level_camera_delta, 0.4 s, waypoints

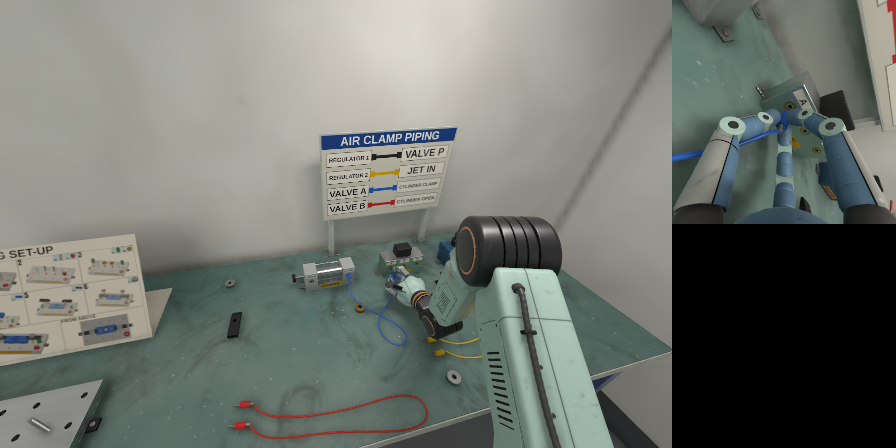R 204 629 630, -24 29 92, 80 -47 36, 10, tips 0 -13 147, 10 6 147, -11 7 147. Base. Head -13 33. Camera 1528, 0 55 83, 100 0 0

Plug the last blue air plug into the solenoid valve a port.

R500501507500501500490t500505498i494497497m507495496 B500500500
